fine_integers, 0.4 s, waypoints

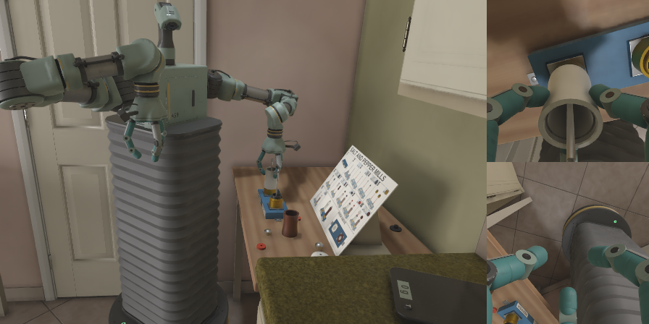R 299 -329 325, 0 0 -100, -95 31 0, 43, tips 0 -30 147, 26 14 146, -26 15 146. L 357 240 120, 0 0 -100, 81 -58 0, 43, tips 0 30 146, 23 -14 146, -28 -15 146. Base. Camera 975 -903 605, -52 79 -33, 82 56 4
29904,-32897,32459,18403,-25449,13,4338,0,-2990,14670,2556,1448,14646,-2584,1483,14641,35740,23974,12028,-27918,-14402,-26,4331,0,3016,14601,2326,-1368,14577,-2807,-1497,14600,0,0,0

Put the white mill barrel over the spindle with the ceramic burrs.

29912,-32883,32460,18402,-25453,18,4348,0,-2950,14632,2639,1475,14614,-2644,1472,14611,35747,23987,11992,-27920,-14404,-26,5665,0,3765,14621,3105,-1877,14596,-3413,-1918,14629,-4,11,1
